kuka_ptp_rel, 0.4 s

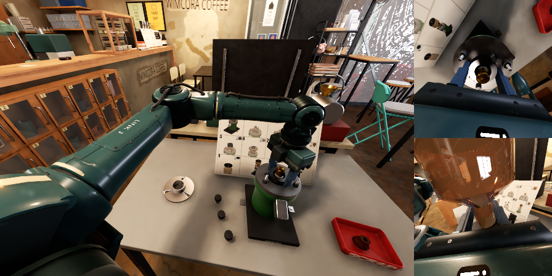R joints 94 76 -104 84 5 73 80, 478 -301 313, 17 98 1, 98 -17 0, 42. L joints 96 11 -94 80 97 -88 28, 486 -4 174, 0 0 -100, -65 -76 0, 57. Torso joints 340. Base. Head 29 35. Camera 107 42 526, 72 39 -57, 48 -88 0

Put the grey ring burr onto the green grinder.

R: PTP_REL {A1 -0.03, A2 -0.06, A3 -0.01, A4 -0.08, A5 0.02, A6 0.03, A7 -0.02}
R: GRIP(31.8)
L: PTP_REL {A1 -0.26, A2 -0.06, A3 -0.06, A4 -0.09, A5 -0.22, A6 0.17, A7 0.22}
L: GRIP(69.0)
